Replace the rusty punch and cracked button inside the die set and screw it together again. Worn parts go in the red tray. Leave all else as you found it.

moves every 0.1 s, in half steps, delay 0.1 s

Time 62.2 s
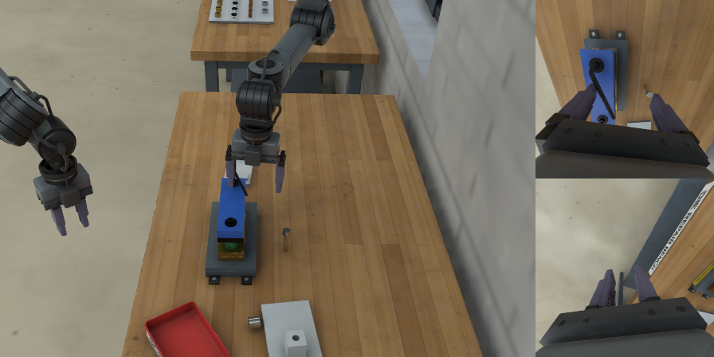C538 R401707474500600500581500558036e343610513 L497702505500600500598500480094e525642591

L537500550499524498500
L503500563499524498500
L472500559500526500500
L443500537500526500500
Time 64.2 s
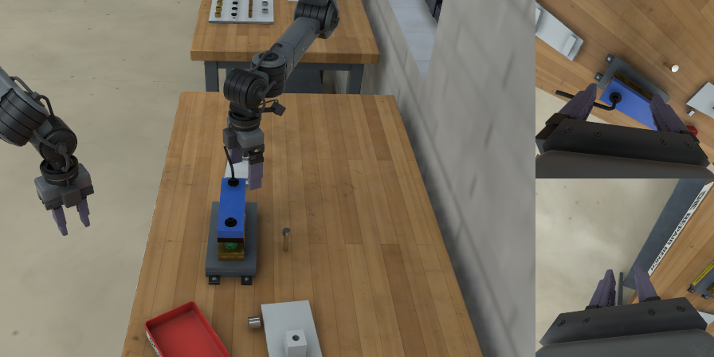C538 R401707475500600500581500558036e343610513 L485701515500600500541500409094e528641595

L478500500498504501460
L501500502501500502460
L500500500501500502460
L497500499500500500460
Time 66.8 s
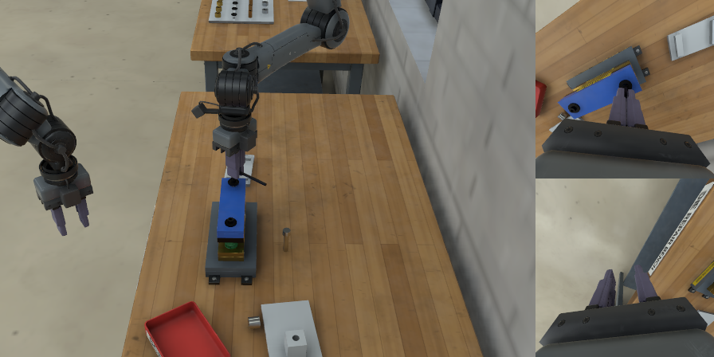C538 R401707475500600500581500558036e343610513 L482701515500600500551500586005e533642585

L500486500
L500470488499506498500
L500460471500520500500e516500456
L500466438500542500500e482506454
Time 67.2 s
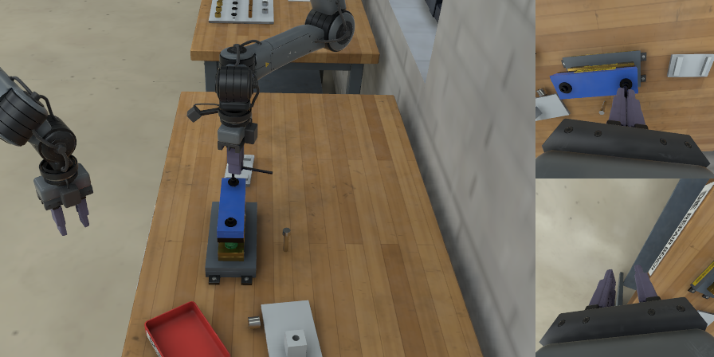C538 R401707475500600500581500558036e343610513 L482698514500600500528500596005e537642580

L497480408500560500500
L497494397500568500500
L497504401500566500500
L498514420500554500500
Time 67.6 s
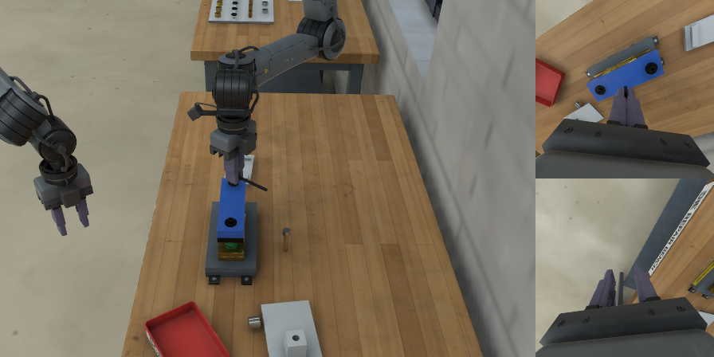C538 R401707474500600500581500558036e343610513 L482693494500600500568500573005e524644568

L498522439500542500500
L499530462497526499500
L501534483497512499500
L502524496500504500500
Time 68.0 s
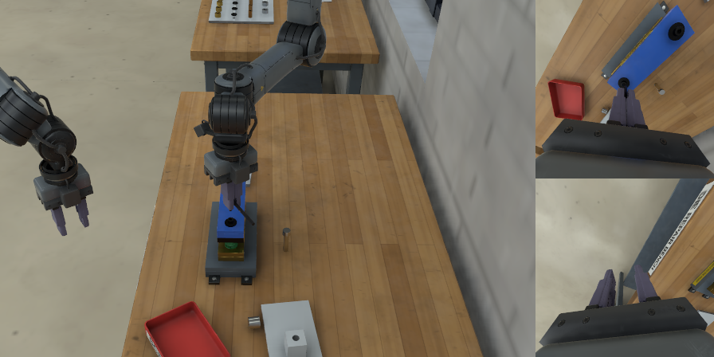C538 R401707474500600500581500558036e343610513 L482697482500600500585500552005e518643563

hold
hold
hold
hold
hold
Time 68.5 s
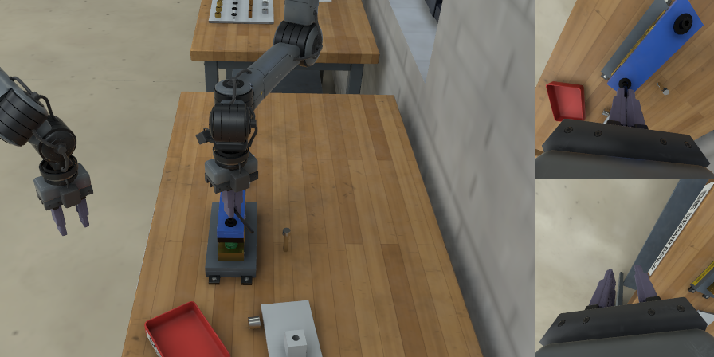C538 R401707475500600500581500558036e343610513 L482701482500600500586500551005e516643563

L497504499
L497506499
L499506498
L500506500
L500506500
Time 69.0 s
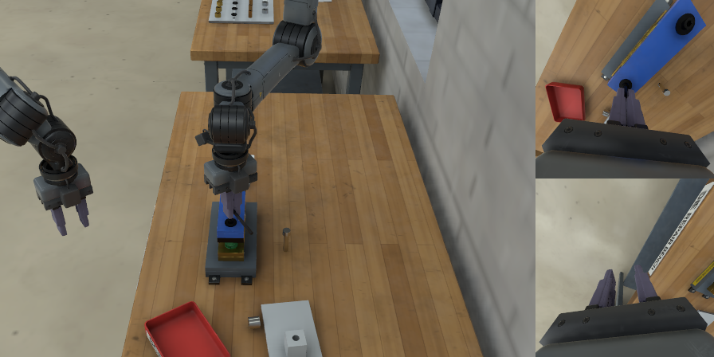C538 R401707475500600500581500558036e343610513 L482702481500600500586500551005e516643563

L500506500
hold
hold
hold
L501502502500452500500
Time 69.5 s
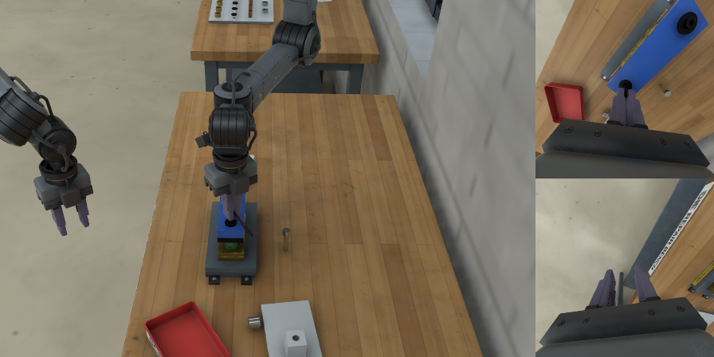C538 R401707475500600500581500558036e343610513 L482703482500600500586500551005e515643564

L504502502500402500500
L503502505500384500500
L502502506498384501500
L502502506498384501500
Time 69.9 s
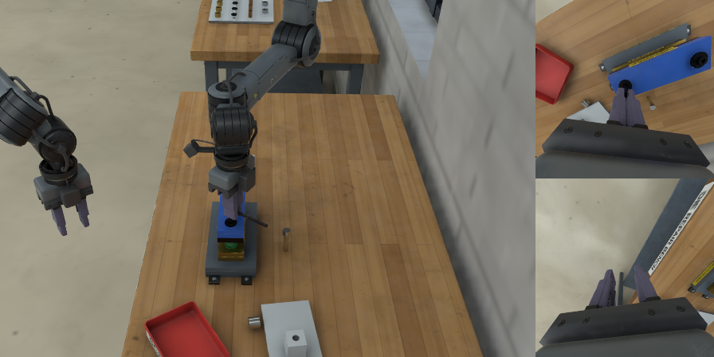C538 R401707474500600500581500558036e343610513 L483703482500600500534500594005e515643562

L499502506500392500540
L499502503500432500540
L500502500500476500540
L500502500500496500540
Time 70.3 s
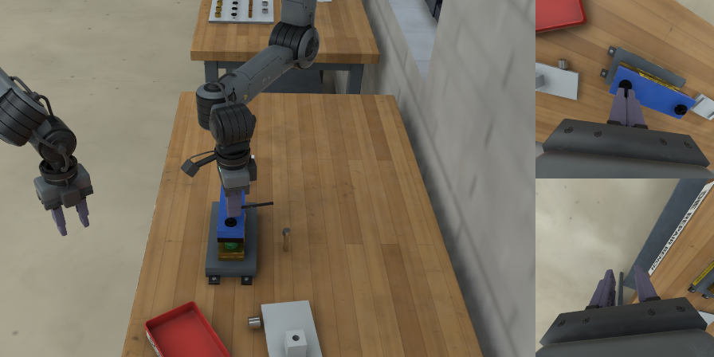C538 R401707474500600500581500558036e343610513 L483703483500600500472500596015e513643559

L500500500500500500538
hold
hold
hold
hold
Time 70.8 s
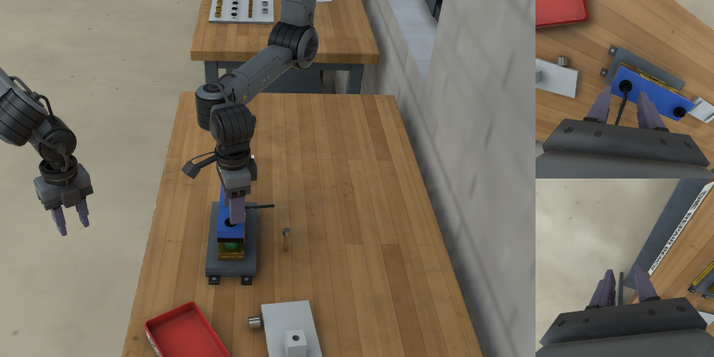C538 R401707474500600500581500558036e343610513 L483703483500600500472500596045e513643559

hold
hold
hold
L503500505500502500534
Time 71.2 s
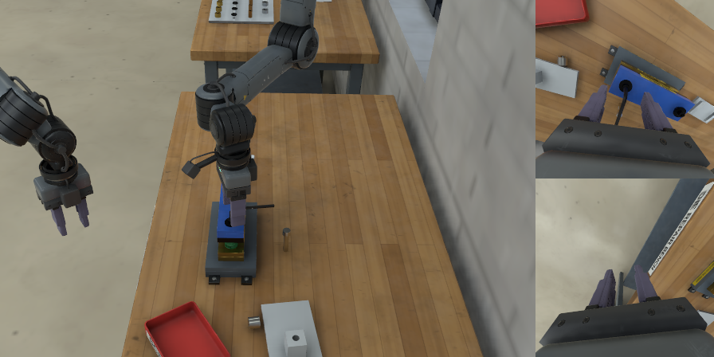C538 R401707474500600500581500558036e343610513 L483703483500600500472500596060e513643559

L525498534500512500500
L546498566500520500500
L534500581500524500500
L500500577500526500500
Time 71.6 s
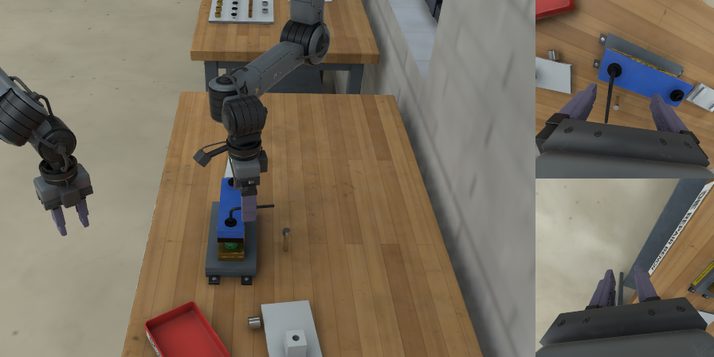C538 R401707475500600500581500558036e344610513 L489703495500600500485500599094e523644570

L468500561500526500500
L451500546502526499500
L441500512502524499500
L441500479500524500500
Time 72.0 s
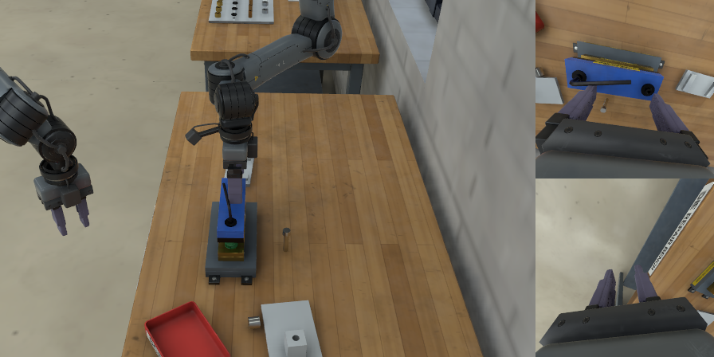C538 R401707475500600500581500558036e343610513 L482703505501600500502500600094e527644574

L455498450501526502500
L481498434501526502500
L517498427500526500500
L546498432498526501500
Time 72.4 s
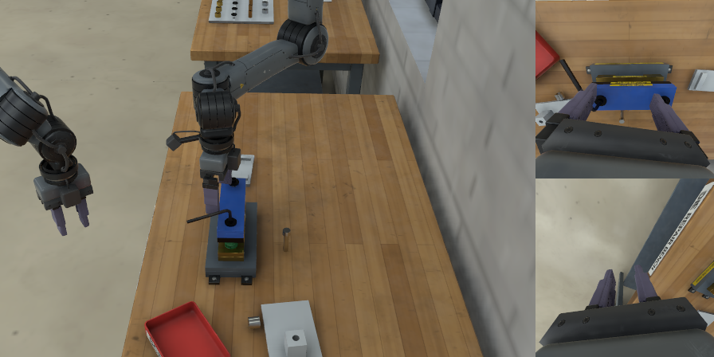C538 R401707475500600500581500558036e343610513 L476702492501600500524499597094e518644565

L571500456498524501500
L584500486500524500500
L580500519499524498500
L563500545499524498500
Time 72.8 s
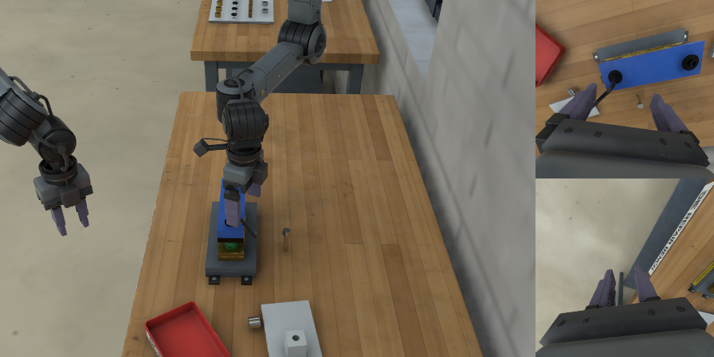C538 R401707474500600500581500558036e343610513 L492702487500600500542500591094e521644569

L533502565500526500500
L503502567500526500500
L469500554500524500500
L447500532500524500500
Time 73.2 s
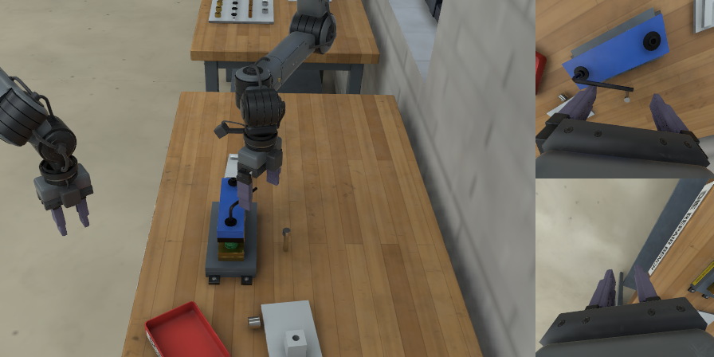C538 R401707475500600500581500558036e343610513 L494702501500600499559500581094e527643581

L437500498500526500500
L439500466502526499500
L458498436502524499500
L484498422501526502500
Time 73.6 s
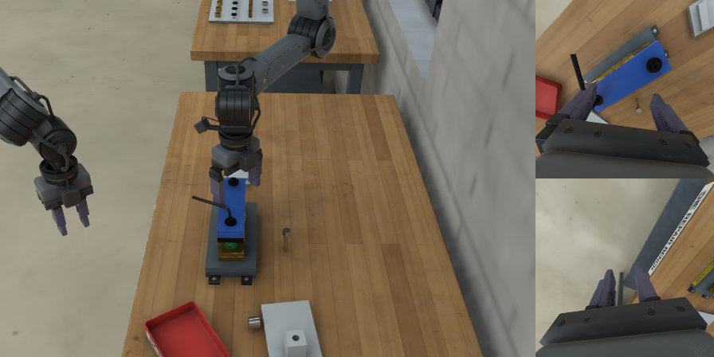C538 R401707475500600500581500558036e343610513 L482702497501600500572499569094e525644576

L519498420499526503500
L550498431498524501500
L572498457500524500500
L579500489500526500500
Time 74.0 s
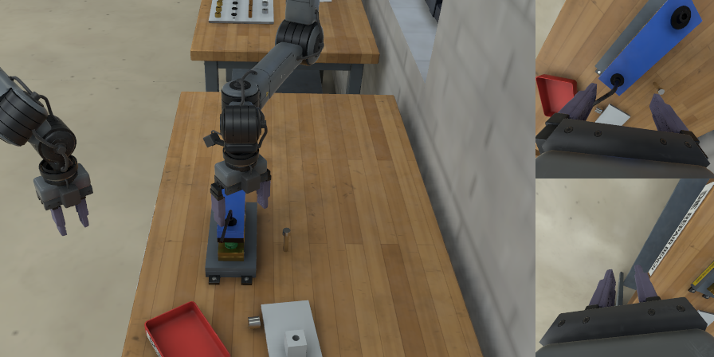C538 R401707474500600500581500558036e343610513 L491702480500600500586500552094e517644565

L570500523500524500500
L553502549499524498500
L521502561499524498500
L487500561500526500500
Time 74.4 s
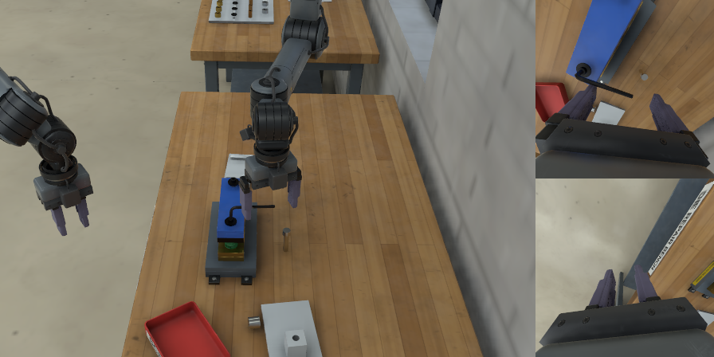C538 R401707474500600500581500558036e343610513 L502702489500600499594500535094e522644577

L455500544500526500500
L437500520500524500500
L430500484500524500500
L436500453500526500500
